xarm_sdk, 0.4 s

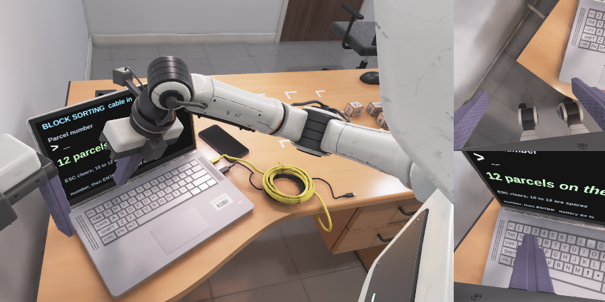R 573 -166 863, 37 14 -92, -25 -94 -25, 0. L 504 67 958, 0 0 -100, 0 -100 0, 128. Camera 220 118 1360, 31 -66 -69, -86 -51 10
right.set_servo_cartesian([572.9, -166.3, 862.8, -164.8, -18.3, -19.9])
right.set_gripper_position(0)
left.set_servo_cartesian([503.8, 67.2, 957.6, -180.0, 0.0, 0.0])
left.set_gripper_position(850)

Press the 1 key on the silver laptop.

right.set_servo_cartesian([615.3, -126.0, 810.6, -165.7, -18.1, -20.0])
left.set_servo_cartesian([503.6, 67.5, 957.2, -180.0, 0.0, 0.0])
